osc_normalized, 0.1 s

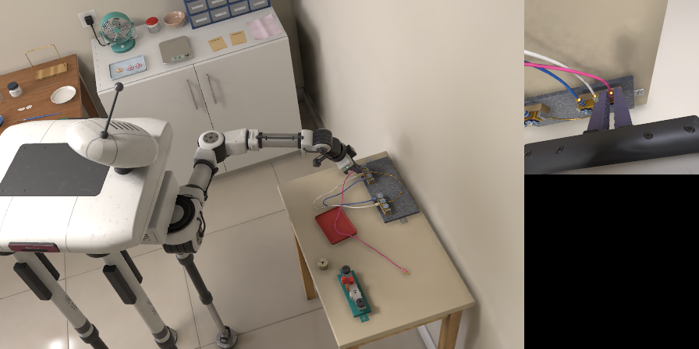R 727 454 42, 47 20 -86, -39 92 1, 8. Base. Camera 810 -920 1623, -20 64 -75, 98 12 -16

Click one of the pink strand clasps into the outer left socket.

[0.000, 0.000, 0.000, 0.000, 0.000, 0.000, 0.58, 0.000, 0.000, 0.000]
